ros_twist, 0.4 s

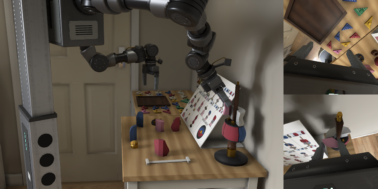R 471 -535 230, 51 -28 -81, -49 -87 0, 42. L 571 134 141, 0 0 -100, 0 -100 0, 110. Base. Camera -397 -1294 556, 52 81 -26, 85 -53 1

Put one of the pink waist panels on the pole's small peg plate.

right_twist: {linear: {x: 0.004, y: -0.015, z: -0.015}, angular: {x: -0.02, y: -0.01, z: 0.03}}
right_gripper: {position: 0.037}
left_twist: {linear: {x: 0.000, y: 0.000, z: 0.000}, angular: {x: 0.00, y: 0.00, z: 0.00}}
left_gripper: {position: 0.110}
cmd_vel: {linear: {x: 0.000, y: 0.000}, angular: {z: 0.000}}
